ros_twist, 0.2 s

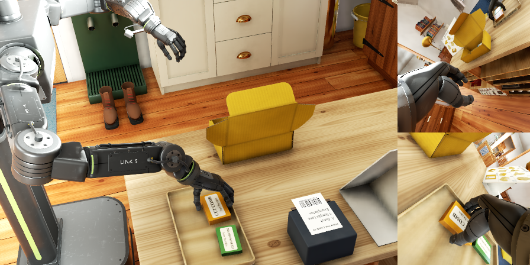R 510 -478 24, 2 -19 -98, 100 9 0, 64, tips 13 1 104, 18 78 105, 3 78 105, -11 77 102, -23 78 90. L 506 85 156, 26 -5 -96, -62 76 -21, 31, tips 12 -17 104, 18 -60 105, 3 -61 105, -11 -61 102, -23 -62 92. Base. Camera 380 -1275 896, 11 78 -62, 98 -19 -7

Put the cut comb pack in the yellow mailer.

right_twist: {linear: {x: -0.001, y: 0.000, z: -0.002}, angular: {x: 0.00, y: 0.00, z: 0.00}}
right_gripper: {position: 0.064}
right_thumb: {thumb_x: 0.000, thumb_y: 0.000, thumb_z: 0.000}
right_index: {index_x: 0.000, index_y: 0.000, index_z: 0.000}
right_middle: {middle_x: 0.000, middle_y: 0.000, middle_z: 0.000}
right_ring: {ring_x: 0.000, ring_y: 0.000, ring_z: 0.000}
right_little: {little_x: 0.000, little_y: 0.000, little_z: 0.000}
left_twist: {linear: {x: 0.000, y: 0.000, z: 0.000}, angular: {x: 0.00, y: 0.00, z: 0.00}}
left_gripper: {position: 0.030}
left_thumb: {thumb_x: 0.000, thumb_y: 0.000, thumb_z: 0.000}
left_index: {index_x: 0.000, index_y: 0.000, index_z: 0.000}
left_middle: {middle_x: 0.000, middle_y: 0.000, middle_z: 0.000}
left_ring: {ring_x: 0.000, ring_y: 0.000, ring_z: 0.000}
left_little: {little_x: 0.000, little_y: 0.000, little_z: 0.000}
cmd_vel: {linear: {x: 0.000, y: 0.000}, angular: {z: 0.00}}
